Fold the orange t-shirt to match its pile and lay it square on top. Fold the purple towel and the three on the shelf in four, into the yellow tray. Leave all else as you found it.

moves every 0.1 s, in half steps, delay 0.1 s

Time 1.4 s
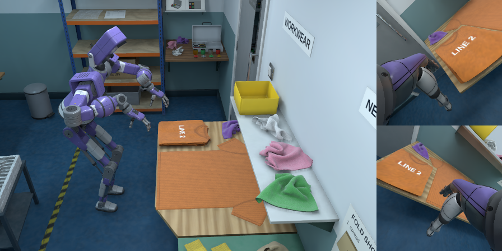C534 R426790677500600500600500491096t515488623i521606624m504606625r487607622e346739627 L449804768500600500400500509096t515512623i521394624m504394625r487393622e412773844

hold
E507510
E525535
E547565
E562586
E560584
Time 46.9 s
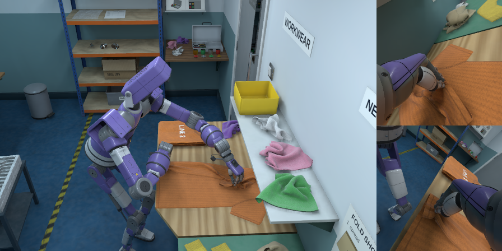C534 R466829636500600500495500600000t514540624i521548625m503547625r487547622e444792544 L568824589506600495427508568000t516462625i522448626m504455624r487453622e511775674

hold
L500500498
hold
hold
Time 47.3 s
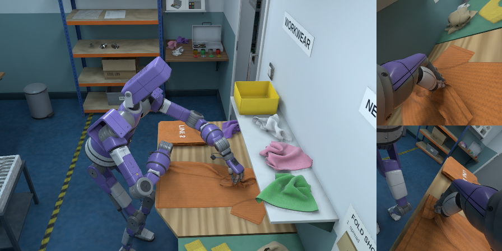C534 R466828637500600500495500600000t514540624i521548625m503547625r487547622e444792545 L568822590507600494426509567000t516462625i522448626m504455624r487453622e511775676

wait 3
R500498502 L503492510500496498500
R500496502 L504484520500492498500
R500496504 L506480528498490496500
R500496504 L507480530498490496500
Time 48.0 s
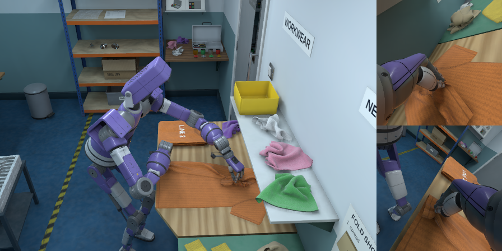C534 R466828637500600500495500600000t514540624i521548625m503547625r487547622e444792545 L569820592508599494424510564000t516462625i522448626m504455624r487453622e511775677

R500494504 L507476534498490496500
R500494504 L509472537495488494500
R500494504 L510470543495486494500
R501494506 L508472545495486494500
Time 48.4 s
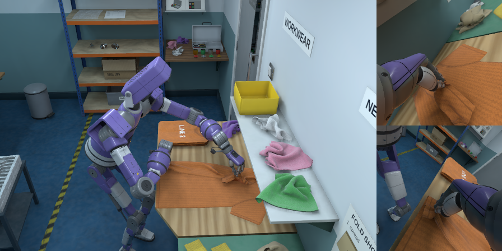C534 R466827638500600500495500600000t514540624i521548625m503547625r487547622e445792546 L571814600512599492420515557000t516462625i522448626m504455624r487453622e511775684

R499494508 L510472551497484494500e498490544
R499494508 L511474555497482492500
R499494510 L511474559495482492500
R499494510 L509480561495482492500
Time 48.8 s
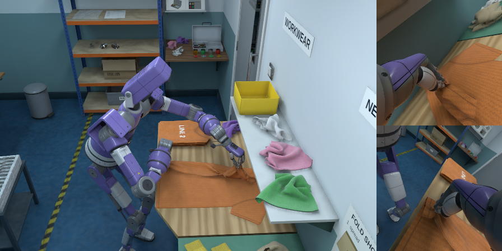C534 R466825639500600500495500600000t514540624i521548625m503547625r487547622e447792547 L573808611519598491414521547000t516461625i522448626m504455624r487453622e510774693

R499496512498500500500 L512484565495480494500
R499496512 L512492571494478495500
R499496514496500498500 L515494577492478497500
R499496516494500499500 L515496579492476501500
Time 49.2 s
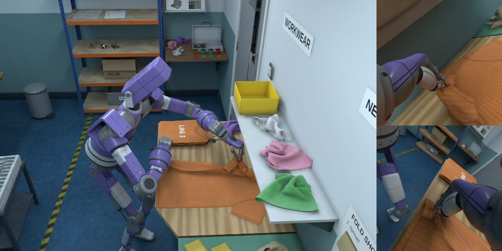C534 R465824642500600499495501600000t514540624i521548625m503547625r487547622e448792549 L576806625524596490409526533000t515461625i522448626m504455624r487453622e507774703

R500496520492500499500 L515496583490476503500e480486552
R498496522492500501500 L514496587490474503500e477482556
R498496524492500501500 L514498593490474501500
R500498522492500499500 L512498589490476501500
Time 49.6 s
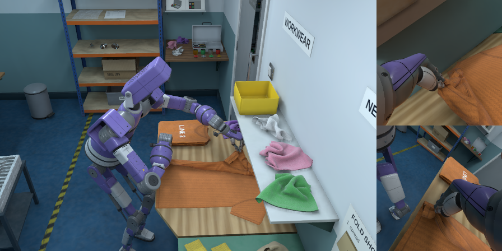C534 R465824646500600493495507600000t514540624i521548625m503547625r487547622e453792555 L579805642525596487405527514000t515461625i522448626m504455624r487453622e502772714

R500498522492500499500 L512500591490474503500
R498498524492500499500 L512498587490474503500
R498500524492500499500 L511500583490476503500
R498500522492500499500 L509504580490480503500
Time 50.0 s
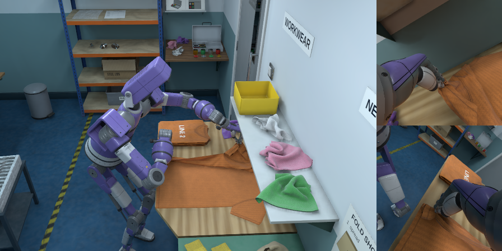C534 R465823651501599487495513599000t514540624i521548625m503547625r487547622e457792562 L581804661526595485403526495000t515461625i522448626m504455624r487453622e497769724

R498502520494500501500 L509510578490482505500e477474536
R500504520494500501500 L509516578491484507500
R500508518494500501500 L508526574491484507500
R500508518494500499500 L508532570490486505500
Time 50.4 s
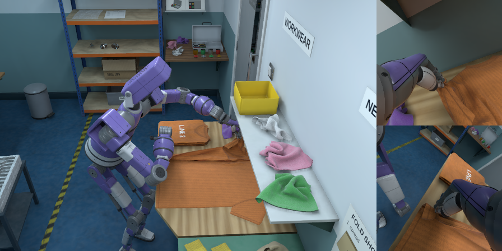C534 R465824655501598482495518598000t514541624i521548625m503547625r487547622e460791568 L583807677525595481404521481000t515460625i522448626m504455624r487453622e492764732

R500508518 L506536566492486505500
R498508518496500500500 L505536562492488505500
R497510516496500500500 L505538558492488505500
R499510514496500498500 L505538554492488505500
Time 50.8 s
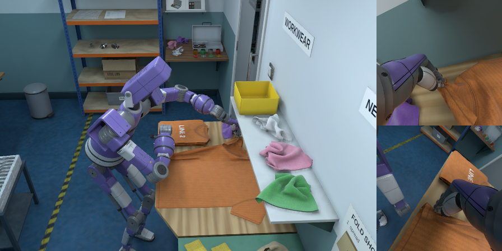C534 R465826658501598479495521598000t514541624i521548625m503547625r487547622e462791573 L584814690523595477406516471000t515460625i522448626m504455624r487453622e488762736

R499512514496500498500 L504540550492488505500
R499510512496500500500 L504536546494490505500
R499510512496500500500 L502536542494492505500
R499508510 L503532538494492503500
